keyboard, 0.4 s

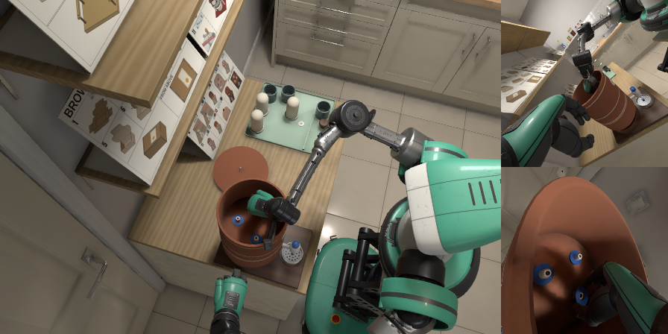R 38 1315 472, 24 95 20, -90 14 42, 19, tips 16 23 124, 15 69 125, 7 45 63, -10 43 56, -22 42 50. L -45 1168 208, -11 95 29, -24 26 -94, 24, tips 15 -27 124, 23 -67 125, 6 -66 125, -10 -40 66, -22 -40 59. Base. Camera 1556, 0 90 43, 100 0 0

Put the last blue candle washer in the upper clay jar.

R> a1 f8 x15 L> x1
